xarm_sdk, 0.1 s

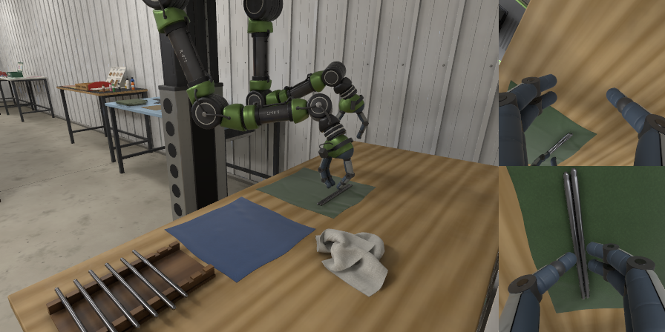R 559 13 901, 0 0 -100, -100 1 0, 12, tips 0 -15 146, 12 14 147, -12 14 146. L 450 298 983, 0 0 -100, 82 57 0, 60, tips 0 39 146, 12 -38 147, -12 -38 147. Base. Camera 980 -808 1279, -65 68 -34, 73 69 -1
right.set_servo_cartesian([559.1, 12.8, 900.8, 180.0, 0.1, -90.5])
right.set_gripper_position(83)
right.move_thumb(0.0, -15.3, 145.7)
right.move_index(11.5, 14.1, 146.6)
right.move_middle(-11.5, 14.1, 146.3)
left.set_servo_cartesian([450.3, 298.0, 982.7, 179.8, 0.2, 125.0])
left.set_gripper_position(403)
left.move_thumb(0.0, 39.0, 145.7)
left.move_index(11.5, -37.9, 146.8)
left.move_middle(-11.5, -37.9, 146.8)
base.move(0.0, 0.0, 0.0)

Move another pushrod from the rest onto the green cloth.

right.set_servo_cartesian([564.0, -22.8, 926.1, 179.9, 0.0, -95.6])
right.move_thumb(0.0, -14.8, 145.7)
right.move_middle(-11.5, 14.7, 146.3)
left.set_servo_cartesian([450.2, 298.0, 982.7, 179.8, 0.1, 125.0])
left.move_thumb(0.0, 39.2, 145.7)
left.move_index(11.5, -37.8, 146.9)
left.move_middle(-11.5, -37.8, 146.9)
base.move(0.0, 0.1, 0.0)
